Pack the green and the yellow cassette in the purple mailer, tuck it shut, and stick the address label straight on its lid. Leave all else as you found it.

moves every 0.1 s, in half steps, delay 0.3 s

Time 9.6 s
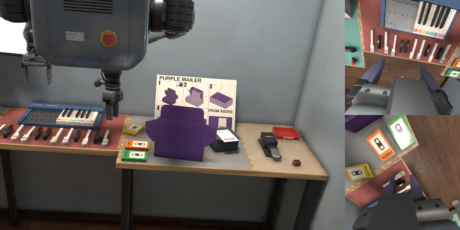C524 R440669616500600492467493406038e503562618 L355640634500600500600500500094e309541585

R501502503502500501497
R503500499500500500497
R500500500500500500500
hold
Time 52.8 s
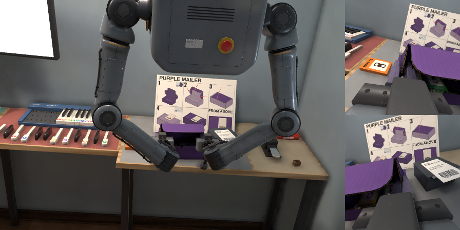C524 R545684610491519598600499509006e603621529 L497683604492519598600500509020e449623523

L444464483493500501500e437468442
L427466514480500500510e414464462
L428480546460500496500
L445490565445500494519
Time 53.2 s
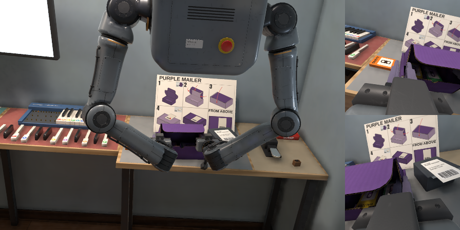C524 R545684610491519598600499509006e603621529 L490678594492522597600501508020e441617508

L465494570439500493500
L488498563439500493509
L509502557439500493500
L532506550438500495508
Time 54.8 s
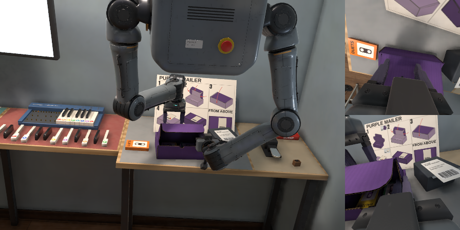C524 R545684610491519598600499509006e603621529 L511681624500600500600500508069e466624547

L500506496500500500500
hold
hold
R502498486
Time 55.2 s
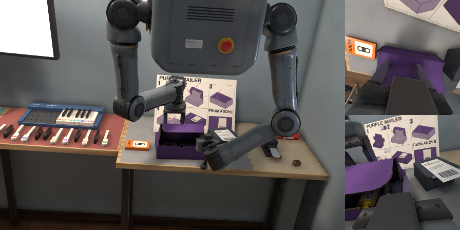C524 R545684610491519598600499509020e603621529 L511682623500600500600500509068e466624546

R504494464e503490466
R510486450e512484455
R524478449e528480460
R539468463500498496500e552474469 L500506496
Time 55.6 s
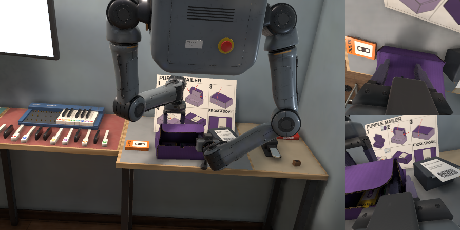C524 R545684607491519598600499509020e604620526 L511682623500600500600500509068e466624546

R551456476498494490500 L500508496
R545452484493486477507
R525456485487476461500 L499508493
R505462485485470451512 L499508493
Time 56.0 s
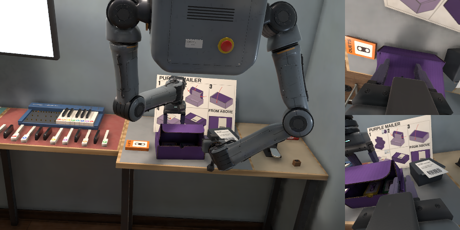C524 R551678599490520597599497511020e610616519 L511682623500600500600500509069e467624546

R496466485485470447500 L499510493
R487472490485468447517
R479478492484468448500 L499508493
R471484495483468448505 L499508493
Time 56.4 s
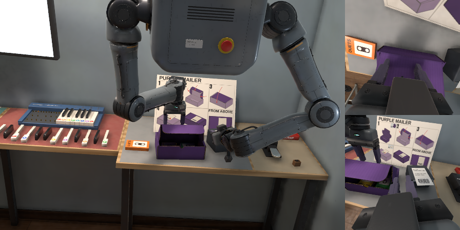C524 R556668595480536591588465533030e632606523 L512682623500600500600500509068e466624546

R463490494483468448500
R453496498485468447505e462532511 L499510493
R441502503485470447500 L499510493
R435506507484470448505
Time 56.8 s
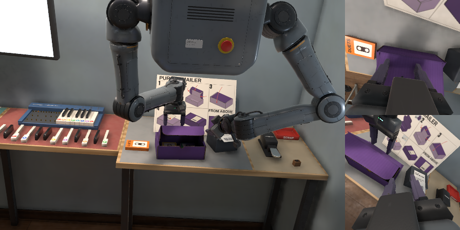C524 R550664594478556580557441557042e635605526 L512683623500600500600500509068e466624546

R435508507483468448500e381550471
R444510507485472451503e368536447
R452510504487476461500e371520446
R468506503490484473500e407508463
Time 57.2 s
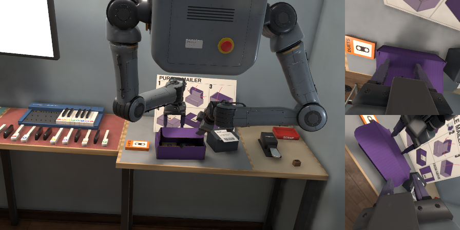C524 R536665596486572568516434574052e615616524 L512683623500600500600500509068e466624545

R487502500497494488500e455502483 L498506495
R498500499500498496500
hold
hold
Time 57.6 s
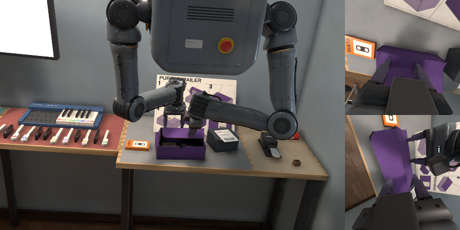C524 R528666596494579561494439579055e597618516 L512683622500600500600500509069e467624545

R499504506e497500496
R501510512e494498493
R500520509e494496489
R499530506e498498495
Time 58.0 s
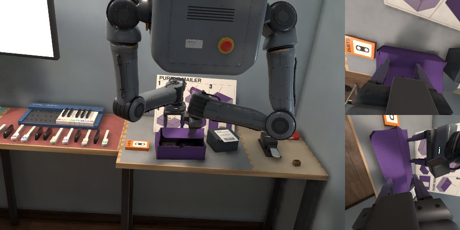C524 R529666597494579561493439579055e595619516 L512683622500600500600500509069e466624545

R499532511
R499530515
R500526520
R500522520 L497504496
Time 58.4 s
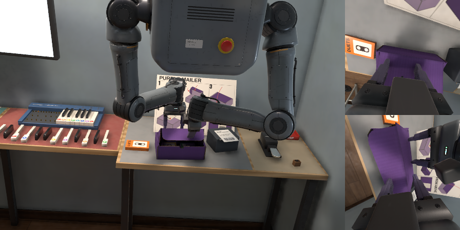C524 R528672599494579561493439579055e594618515 L512683622500600500600500509069e467624545

R500516520 L499504497
R499514517 L499506497
R499512515 L498506495
R500510509 L498508495
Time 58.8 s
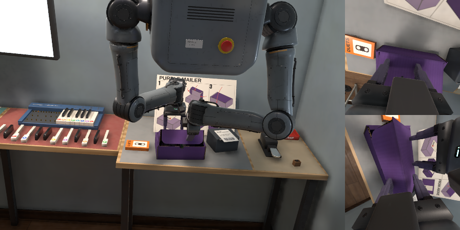C524 R528677603494579561493439579055e594619518 L512684622500600500600500509069e467624545

R501510503 L499512493
R500510500 L499514493
R501508498 L500516491
R501506498 L500518491
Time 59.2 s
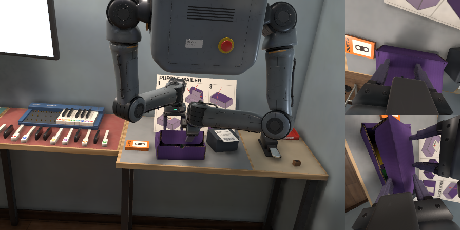C524 R528680604494579561493439579055e594620519 L512684622500600500600500509069e467624545

R502506496 L499518493
R501504498 L499516493
R500502500
hold
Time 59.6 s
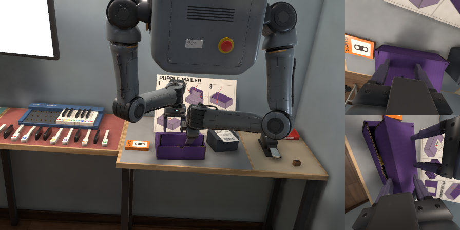C524 R528682603495579561493439579055e594620519 L512685621500600500600500509069e467624544

hold
R499496502
R500498500
R501512485
R502526472 L498510495
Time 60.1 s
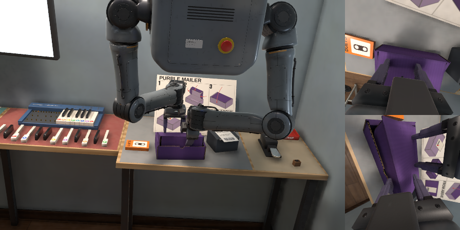C524 R528682603495579561493439579055e594620519 L512686621500600500600500509069e467624544

R501528474 L495494496
R501524485 L491478496502500501487
R500524491 L478470499508500502500
R501524494 L467474500513500501472
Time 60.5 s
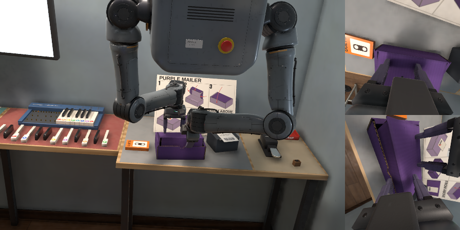C524 R529686599495579561493439579055e595619517 L512686620500600500600500509069e466624544

R501522494 L459482498515500501500
R500522496 L456486499517500501464
R499520497 L459488498514500502500
R501514498 L468490498513500501500
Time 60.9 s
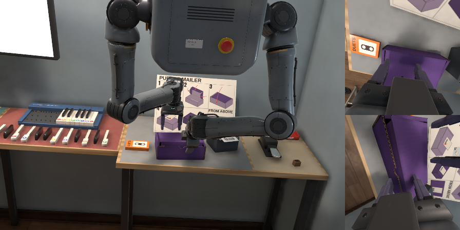C524 R529691598494579562493438578055e595619517 L506680620499600507600500509059e458624540

R501508498 L482494500
R501508498
hold
hold
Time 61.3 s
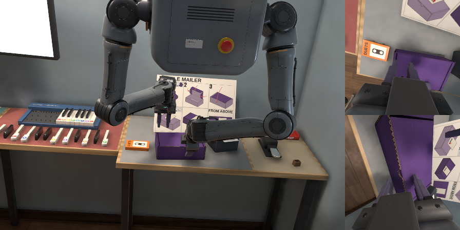C524 R529694598494579562493438578055e595619518 L498678620498598517600500509030e450624536

hold
R506486492502498501500
R516470485507496503493
R539474483525488507500
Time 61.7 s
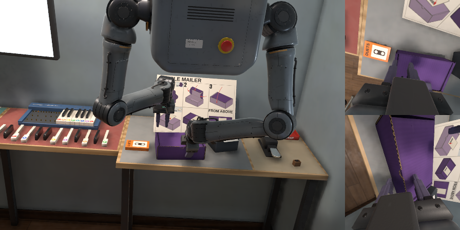C524 R529694598494578562493438578055e595619518 L498678620498598517600500509030e450624536

R561488487542482513488
R581496492550478517500
R591496503550476517490
R595496514546478515500
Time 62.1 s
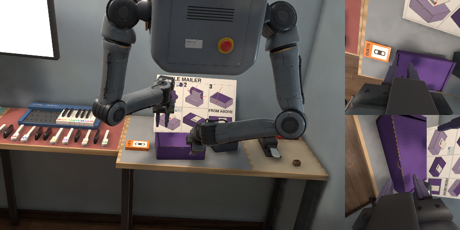C524 R537690594485566574491425565048e610615515 L498678620498598517600500509030e450624536

R598498522542480513497
R598498526537482511500
R596496530532484511496
R590496534531486510500
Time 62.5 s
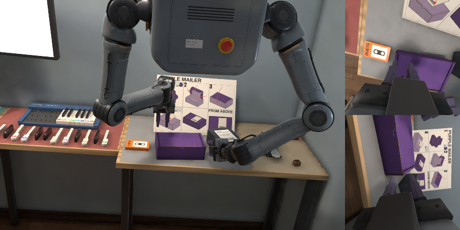C524 R555689596468538587492408537035e625609518 L498678620498598517600500509030e450624536

R580498531529486509500
R560498522523490508500
R542498515515494505500
R522500506
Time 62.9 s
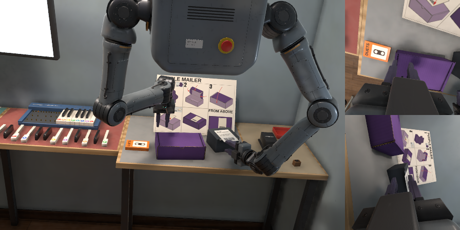C524 R576688602455513588496401513031e631607524 L498678620498598517600500509030e450624536

hold
R500500500500500500500
hold
R498500504
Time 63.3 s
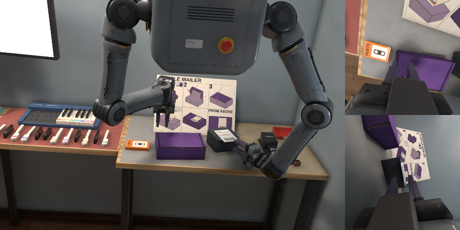C524 R584688605451503587499400503031e628610526 L498678620498598517600500509030e450624536

R497500516
R494500531
R493500534
R490500531
R492500527
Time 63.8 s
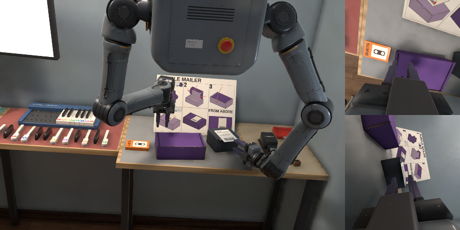C524 R583688606451503587499400503031e628610527 L498678620498599517600500509030e450624536

R493500525
R495500515
hold
hold
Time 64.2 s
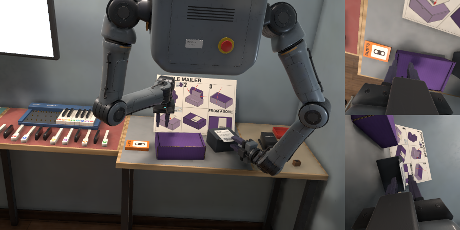C524 R581688614451503587499400503031e627611531 L498678620498598517600500509030e450624536

R502500501500500500469
hold
R500500500
hold
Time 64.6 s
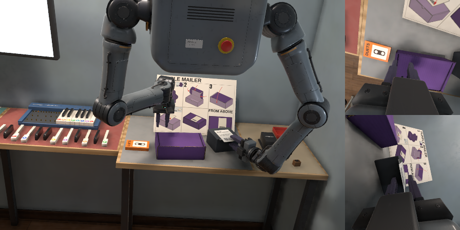C524 R581688615451503587499400503031e627611531 L498678620498598517600500509030e450624536

hold
hold
hold
hold
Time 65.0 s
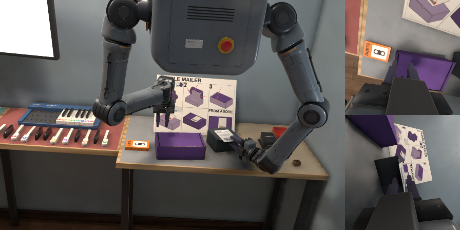C524 R581688616451503587499400503011e627611531 L498678620498598517600500509030e450624536

hold
hold
R499490502
R499478502 L500500500
R498470504
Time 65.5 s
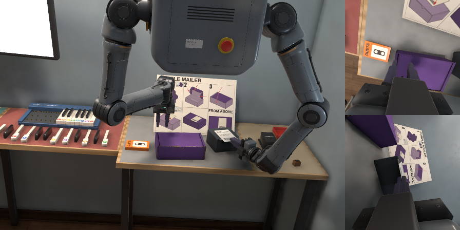C524 R581688616450502587499400502000e627611531 L498678620498598517600500509030e451624536

R497468505
R499466506
R497464507
R486460507502502501500e525482507
